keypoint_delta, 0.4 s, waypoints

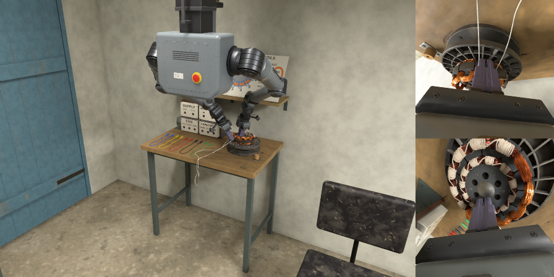R 217 759 1949, -12 94 31, 35 33 -87, 3. L 153 772 1930, 48 87 15, -31 1 95, 3. Base. Camera 869, 0 37 93, 100 0 0

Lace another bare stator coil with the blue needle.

R500500500502501496498498504 L500500500496500513504500486 B500500500
